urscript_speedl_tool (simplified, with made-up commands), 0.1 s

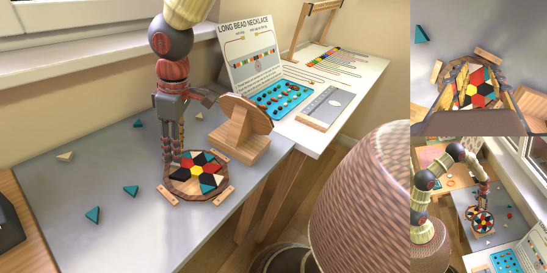R -57 385 405, 0 100 0, 24 0 97, 42. Camera 1202, 3 64 77, 100 -5 0

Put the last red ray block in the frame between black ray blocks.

speedl(in_tool([0.076, 0.140, -0.016, 0.00, 0.01, 0.13]), a=5)
rq_move(161)
